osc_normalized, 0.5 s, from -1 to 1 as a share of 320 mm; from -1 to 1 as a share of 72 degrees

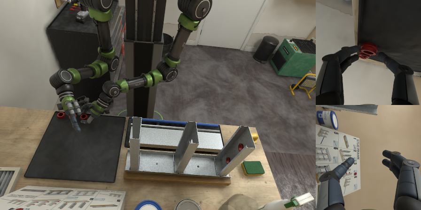R 550 -259 1166, 84 50 20, -26 5 96, 66, tips 0 -43 146, 12 41 147, -12 41 147. L 354 -320 930, -5 -74 -67, 98 9 -18, 44, tips 0 31 145, 12 -30 147, -12 -30 147. Base. Camera 984 -19 1801, -64 10 -76, 4 99 10

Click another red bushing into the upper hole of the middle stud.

[0.000, 0.000, 0.000, 0.000, 0.000, 0.000, -0.05, 0.000, 0.000, 0.000, 0.000, 0.000, 0.000, 0.000, 0.000, 0.000, 0.001, -0.002, -0.001, 0.000, 0.000, 0.000, 0.55, 0.000, -0.027, 0.000, 0.000, 0.025, 0.000, 0.000, 0.026, 0.000, 0.000, 0.000, 0.000]
